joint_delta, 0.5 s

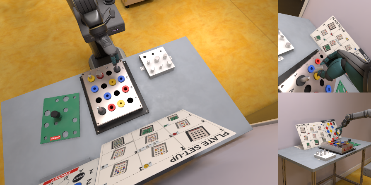R joints 5 12 4 92 6 39 -10, 561 15 174, 0 1 -100, 99 10 0, 14, tips 13 26 104, 18 52 105, 3 52 105. Torso joints 493. Base. Camera 925 -18 660, -35 13 -93, 39 92 -1

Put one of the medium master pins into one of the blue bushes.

R560610430413489476547487t501508498i499494498m500498499 B500500500
